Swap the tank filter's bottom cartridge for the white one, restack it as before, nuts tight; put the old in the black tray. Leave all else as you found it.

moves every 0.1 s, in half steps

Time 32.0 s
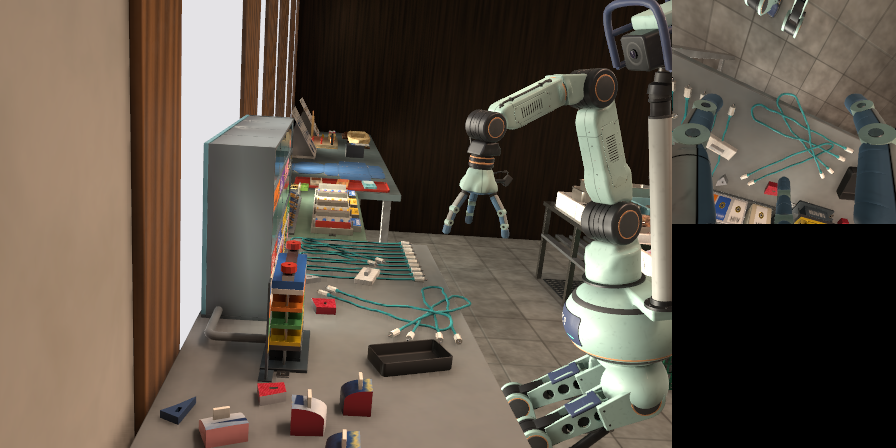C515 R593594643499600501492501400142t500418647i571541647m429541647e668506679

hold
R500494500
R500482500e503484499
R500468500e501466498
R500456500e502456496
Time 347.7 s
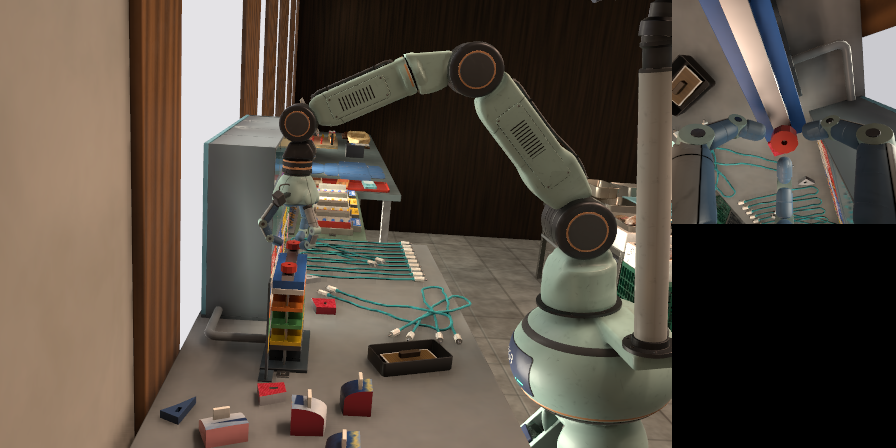C515 R484592572500600500435500576044t500470632i526515632m474516633e565499567

R500508500t500513501i490494500m510493500
Ri490494500m510494500
Rt500499499i499499499m502499499
Rt500501496i496498496m504498496
Rt500506494i490494492m509494492
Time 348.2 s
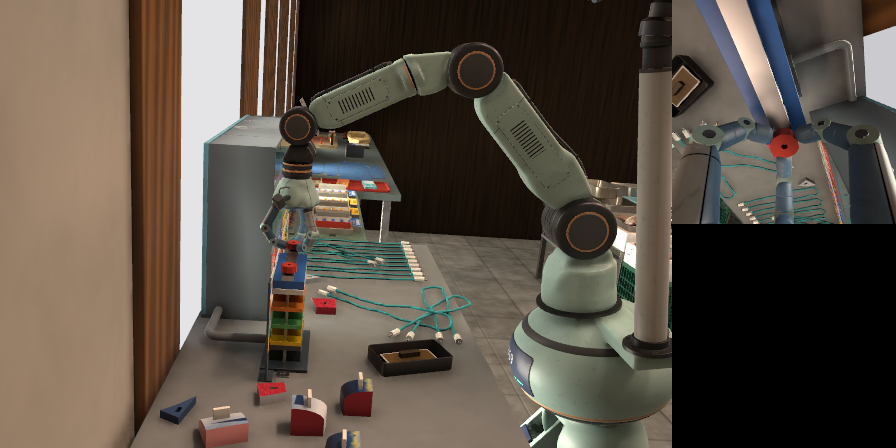C515 R484593572500600500435500576028t500478632i519511632m482511632e564499567

R500500500500506500500t500510494i486492490m513492490
R500498500500546500500i488493492m512493492
R500498500500590500500t500511495i486493492m514492492
R500498500500610500500m513490492
R500498500501614498500i483496491m511489491
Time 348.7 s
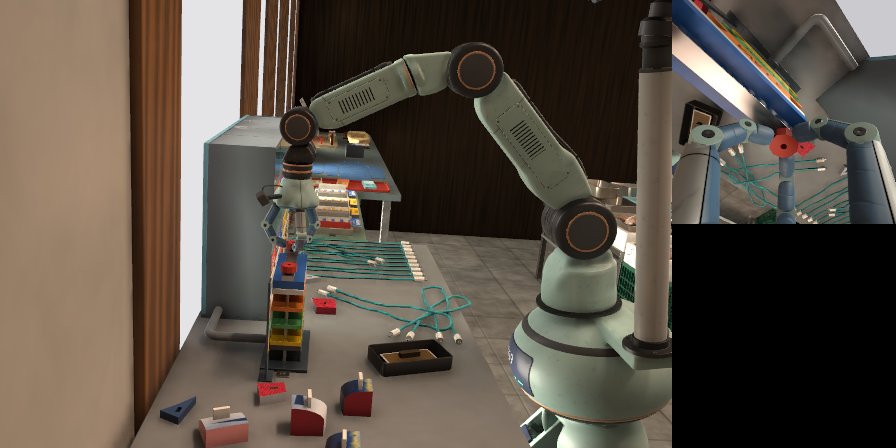C515 R484593572500600500485500599024t500480632i520507631m486512631e565499567

R498500499501614498500i482497490m510488491
R500500500501614498500
R499500502501614498500i480500490m509485491
R500502500500606500500i482501491m507482491
R501500498500568500500i482502491m506480490
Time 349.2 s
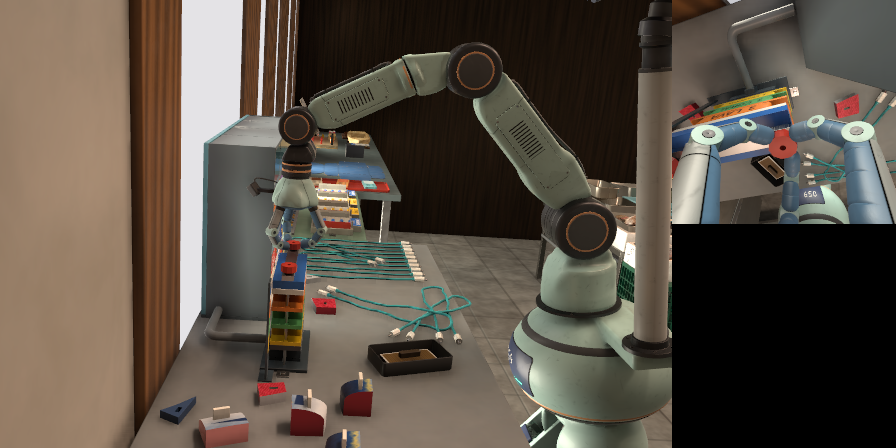C515 R484593572500600500577500563024t500480632i519504631m489518631e564499567

R501500498500526500500i482504491m505478490
Rt500511493m504477490
hold
Rt500509495i486501493m504482492
Rt500503498i495501498m502495498
Rt500499500i501500500m499501500
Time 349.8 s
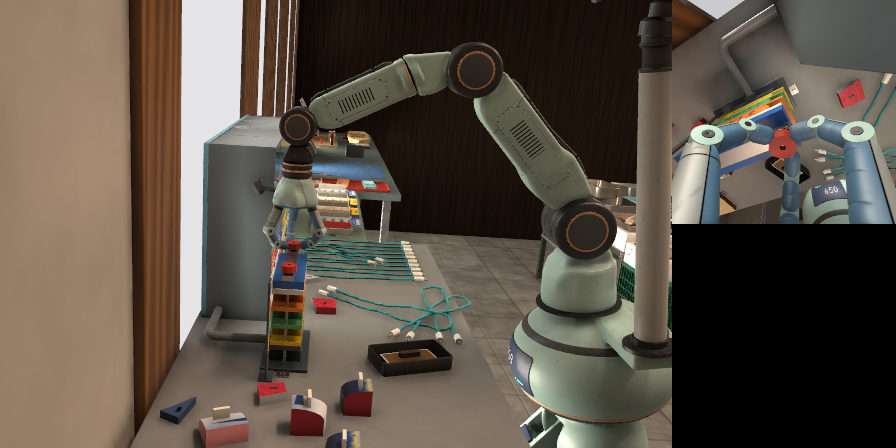C515 R484593572500600500584500555024t500479632i519504631m489517631e564499567

Rt500497500i503502500m497502500
Rt500495500i504503500m495502500
Rt500489502i508508501m488503501
Rt500493500i506509501m488498501
Rt500496500i503507501m491497501
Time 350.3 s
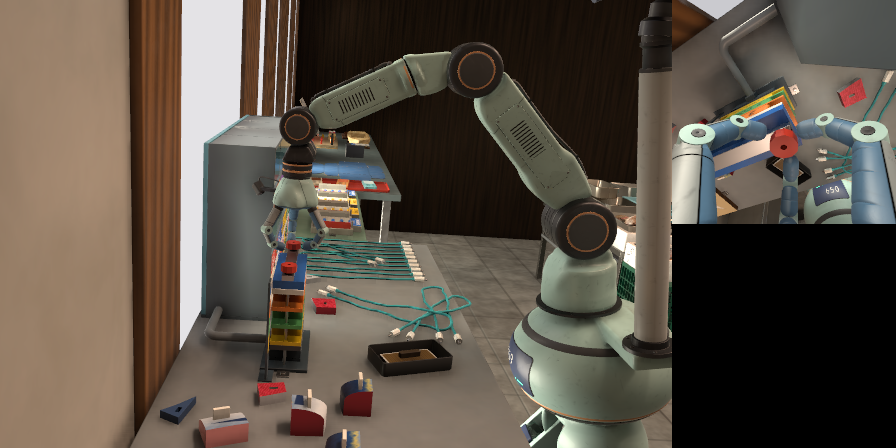C515 R484593572500600500584500554042t500470633i526511632m479520632e565499567

R500498500m495496501
R500484500
R504466500500498500500i500501500
R527454501500486500500
R552450501500472500500m500499500
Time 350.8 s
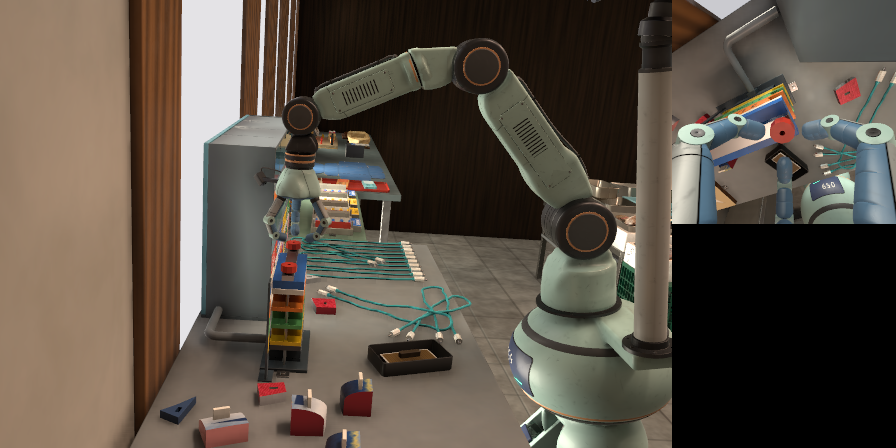C515 R486587572500600500582500558044t500469633i526514632m474516633e568496567

R578454499500454500500
R591460499500442500500
R584468500500448500500
R571476500501462498500
R547486501499480497500
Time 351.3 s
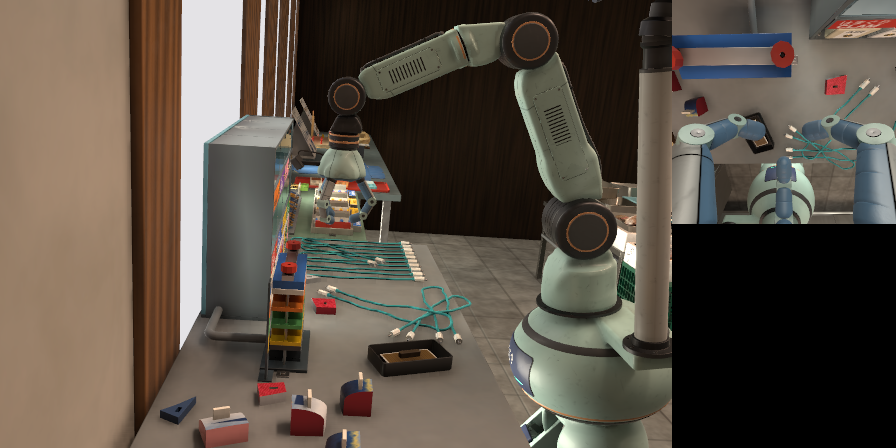C515 R508577572499600500550500587044t500469633i526515632m474515633e589484566

R527492501
R512496499
R504498500
hold
R500500500
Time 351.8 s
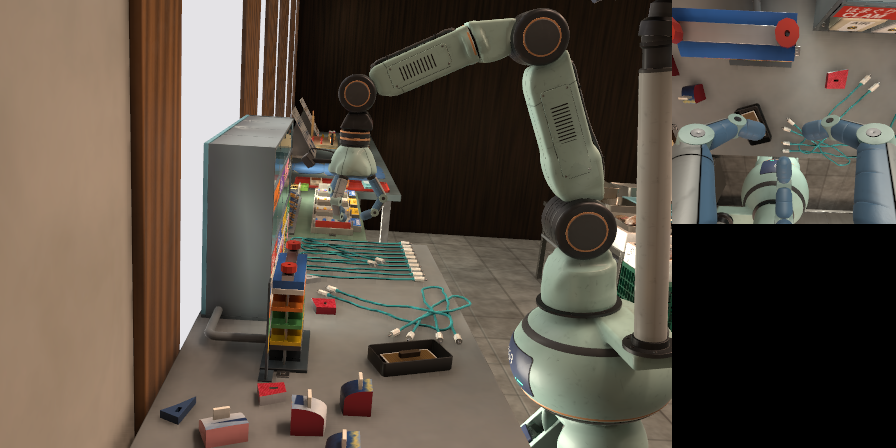C515 R511576572500600500548500588044t500469633i526515632m474515633e592483565

hold
hold
hold
hold
hold
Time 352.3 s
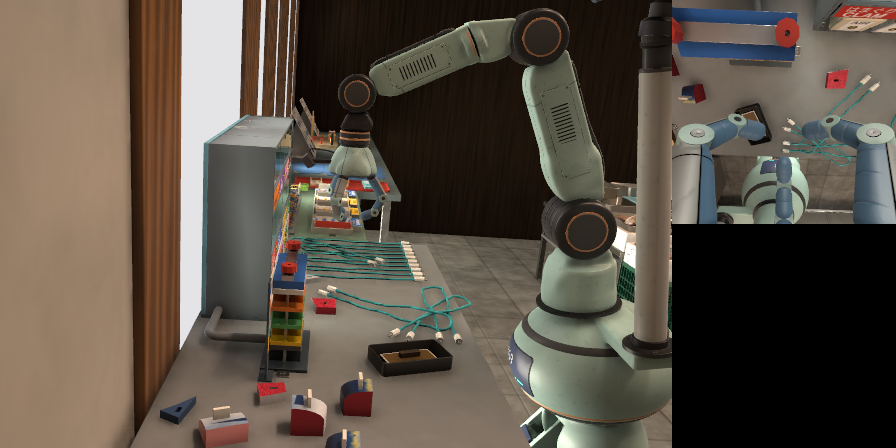C515 R512576572500600500548500588044t500469633i526515632m474515633e592483565

done
